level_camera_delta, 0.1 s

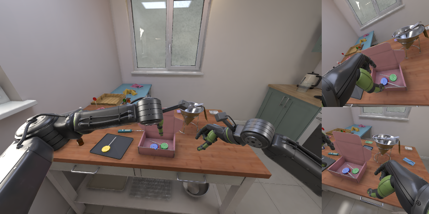R 167 371 366, -55 83 7, 14 1 99, 32, tips 15 13 125, 15 77 126, 6 43 74, -10 40 66, -21 39 60. L -7 316 408, 16 96 23, 22 20 -96, 39, tips 15 -7 124, 15 -79 126, 6 -44 74, -10 -41 66, -21 -39 60. Base. Camera 519, 0 47 88, 100 0 0

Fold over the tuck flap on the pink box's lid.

R455519516501499506493t500507499i501487498m500500499r500500498l500500500 L498470531511514495488t500489500i500504500m500500500r500500500l500500500
